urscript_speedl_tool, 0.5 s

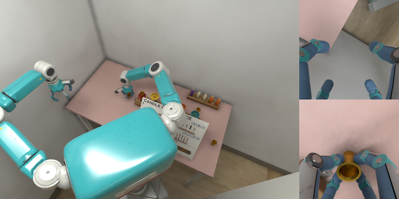R -167 1140 777, 0 100 -1, 20 1 98, 23, tips 0 -18 122, 18 0 123, 0 18 123, -18 0 123. L -499 842 579, 0 100 1, 77 1 -63, 78, tips 0 45 123, 45 0 123, 0 -45 123, -45 0 123. Base. Camera 1177, 0 84 54, 100 0 0

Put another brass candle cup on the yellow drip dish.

speedl(in_tool([-0.018, 0.013, -0.037, 0.00, 0.00, 0.00]), a=5) # right
rq_move(241) # right
set_thumb([0.000, 0.013, -0.011]) # right
set_index([-0.016, 0.000, -0.019]) # right
set_middle([0.000, -0.015, -0.020]) # right
set_ring([0.016, 0.000, -0.019]) # right
speedl(in_tool([0.000, 0.000, 0.000, 0.00, 0.00, 0.00]), a=5) # left
rq_move(97) # left
set_thumb([0.000, 0.000, 0.000]) # left
set_index([0.000, 0.000, 0.000]) # left
set_middle([0.000, 0.000, 0.000]) # left
set_ring([0.000, 0.000, 0.000]) # left
set_base([0.000, 0.000, 0.000])
